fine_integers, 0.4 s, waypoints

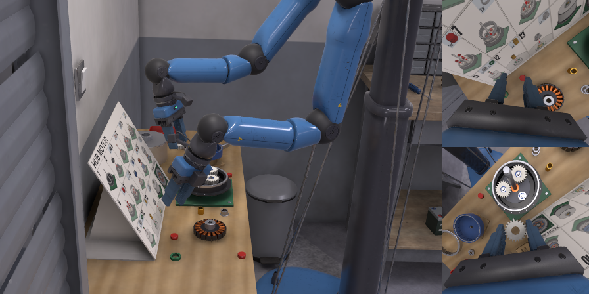R 516 45 146, -27 6 -96, 48 88 -7, 44. L 510 348 116, 42 -5 -91, -71 -64 -29, 36. Base. Camera 434 1633 838, -3 -91 -41, -100 2 3
51608,4495,14632,-7205,-27711,66,4416,50956,34760,11579,-26522,12650,-6149,3607,0,0,0

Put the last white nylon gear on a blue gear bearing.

46910,9514,10694,-1805,-27614,-222,3457,51066,34985,6111,-30546,4426,-6144,3607,-9,-6,-3
